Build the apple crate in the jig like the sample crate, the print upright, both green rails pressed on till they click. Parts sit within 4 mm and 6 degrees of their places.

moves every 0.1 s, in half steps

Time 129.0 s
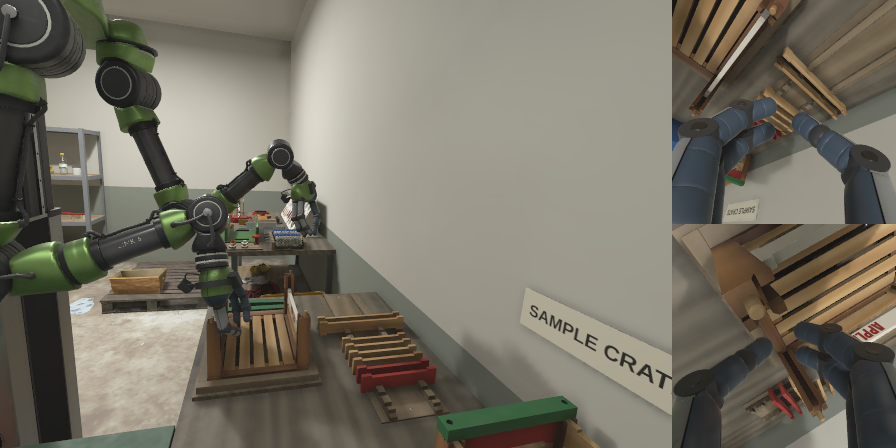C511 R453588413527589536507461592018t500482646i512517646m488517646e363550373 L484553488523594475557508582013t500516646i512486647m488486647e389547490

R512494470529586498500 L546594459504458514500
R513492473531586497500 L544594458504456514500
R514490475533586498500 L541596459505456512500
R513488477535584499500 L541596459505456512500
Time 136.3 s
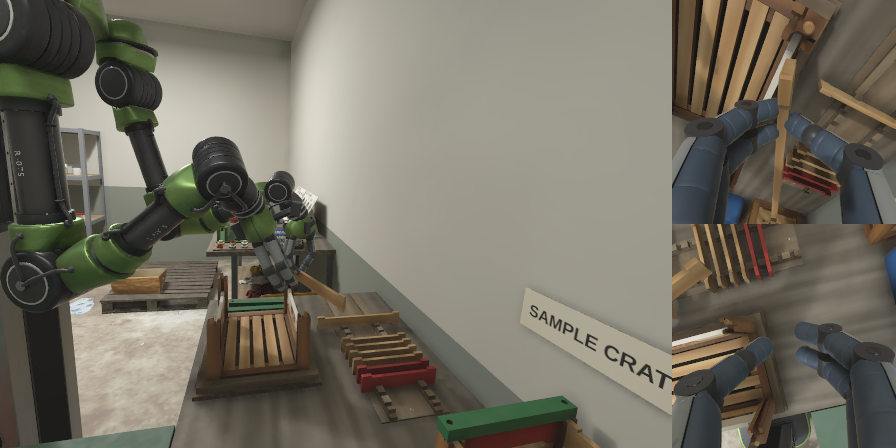C511 R479555398545589506509502400018t500482646i512517646m488517646e384553383 L477576475500598483583510555002t500509644i512490646m488490646e382549486

L473486512496534498500
L475490512496532498500
L480494512496530498500
L484498507496530498500
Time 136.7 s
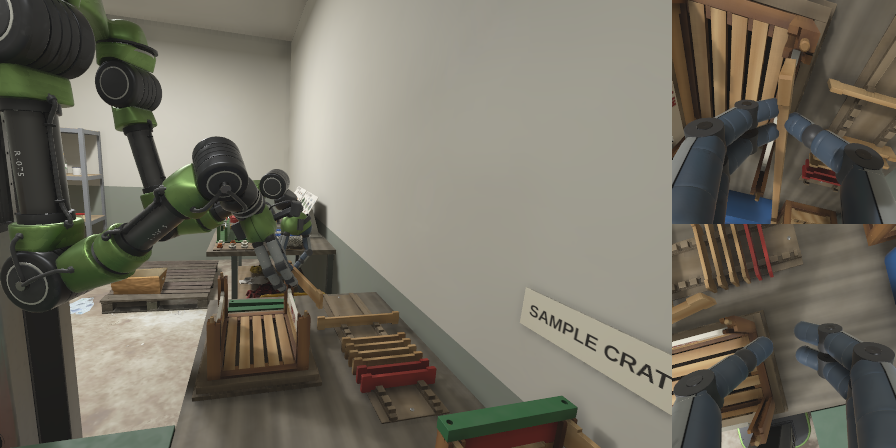C511 R479555398545589506509502400018t500482646i512517646m488517646e384553383 L473574477497598481592510537002t500509644i512490646m488490646e379550488

L490500506496528498500
L494500503496524498500
L497500501496516498500
hold
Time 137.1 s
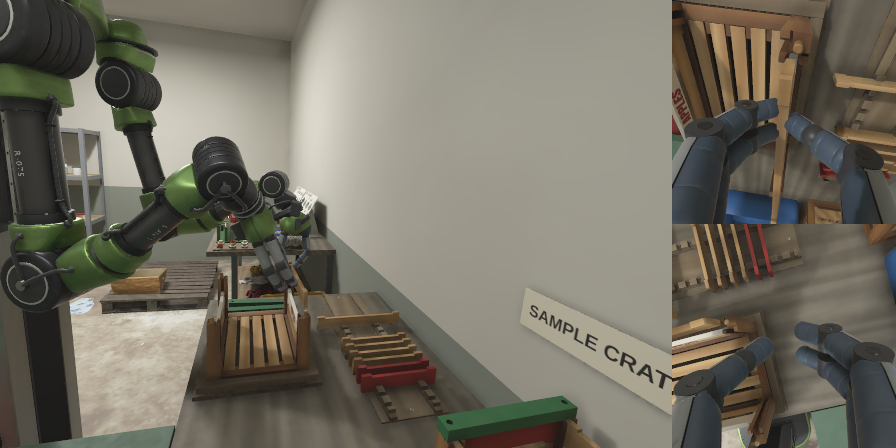C511 R479555398545589506509502400018t500482646i512517646m488517646e384553383 L472575477496598480596509525002t500509644i512490646m488490646e377551489

hold
hold
L497498501501500498500
hold
L497502501502502501500
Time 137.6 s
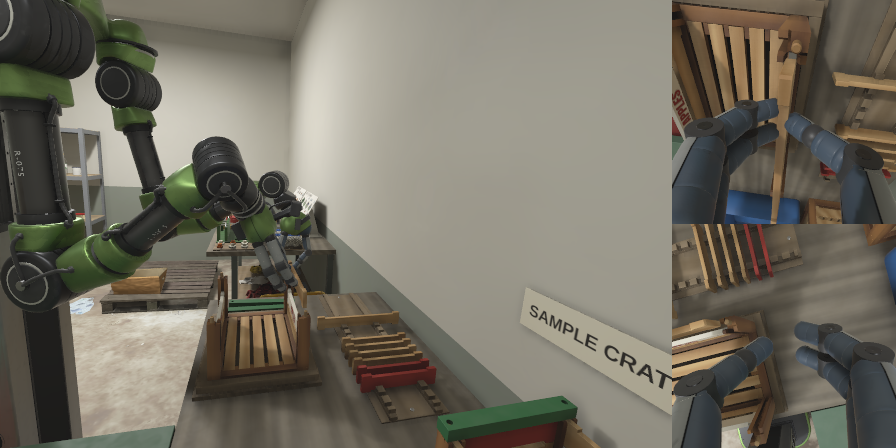C511 R479555398545589506509502400018t500482646i512517646m488517646e384553383 L472575477496598480597509524002t500509644i512490646m488490646e377551489

L497510501500502504500
L499516502497502505500
L499520502
L498518504496500500500
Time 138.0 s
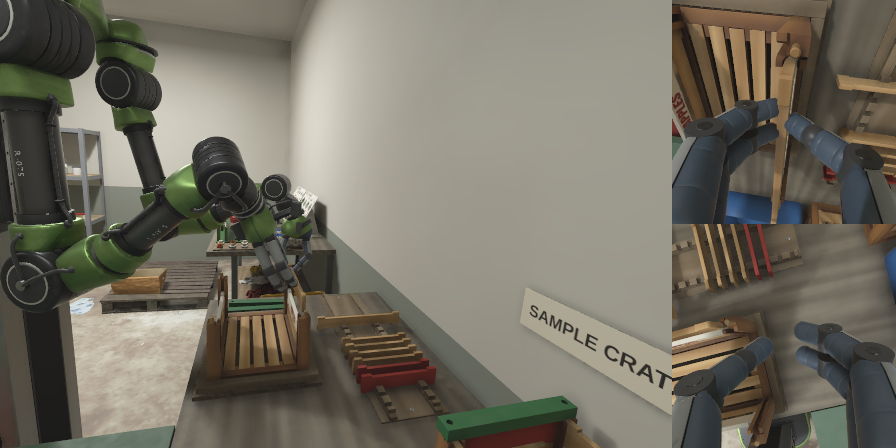C511 R479555398545589506509502400018t500482646i512517646m488517646e384553383 L472577477493598479597511523002t500509644i512490646m488490646e378550489

L497514505
L497506505500500500500
L496504503504500502500t500475486m500525486
L497504501506500501500
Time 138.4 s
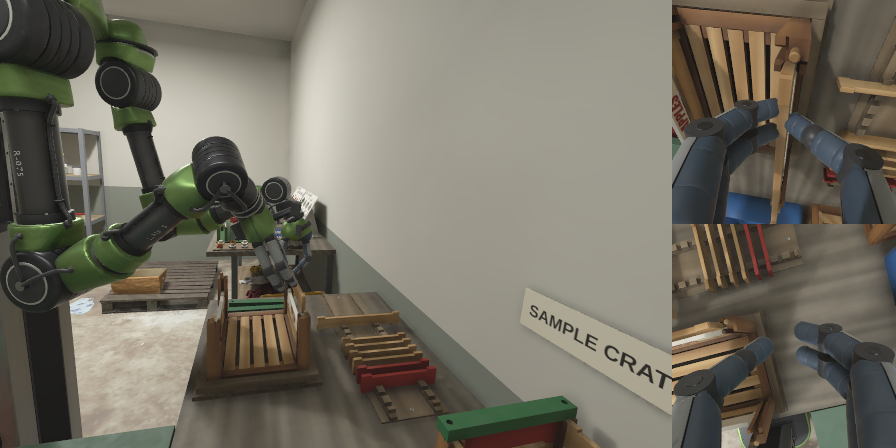C511 R479555398545589506509502400018t500482646i512517646m488517646e384553383 L472579477493598479597512523002t500509644i512490646m488490646e377551489

L498504499508500502500
hold
L498500499504500500500
hold
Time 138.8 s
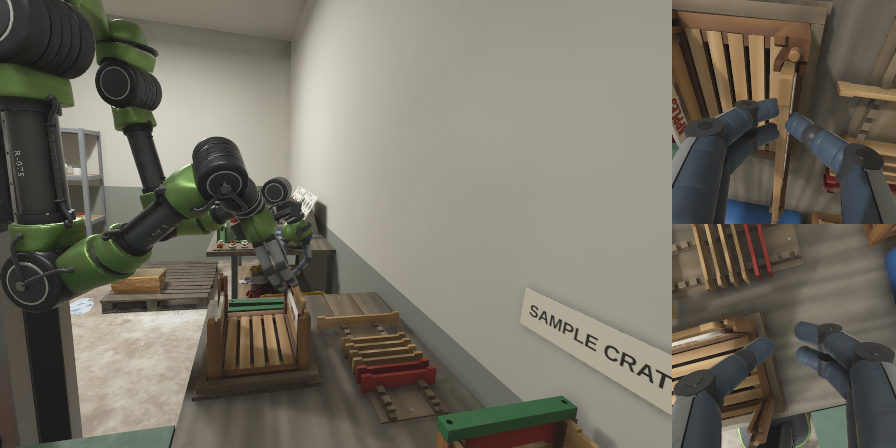C511 R479555398545589506509502400018t500482646i512517646m488517646e384553383 L472580477492598483596512524002t500509644i512490646m488490646e378550489

hold
L497498501
hold
L497502501
L497512501502502501500
L497524501
